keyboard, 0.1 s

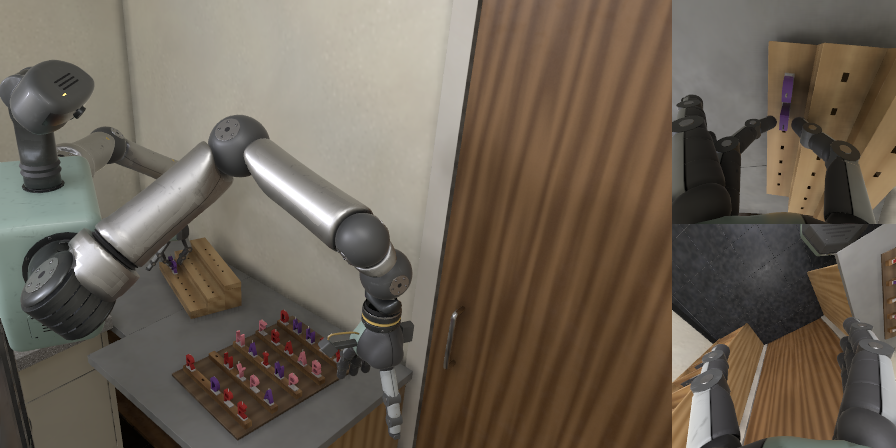R 97 709 782, 0 100 0, -40 0 92, 126, tips 0 -75 145, 23 74 147, 0 74 147, -23 74 147. L -475 1072 1781, -7 100 -5, 86 9 51, 17, tips 0 18 145, 23 -92 138, 0 -16 146, -23 -89 140. Base. Camera 2006, 2 45 89, 100 -5 0

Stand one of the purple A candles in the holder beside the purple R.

L> d2 r7 s2 ring 0 2 1
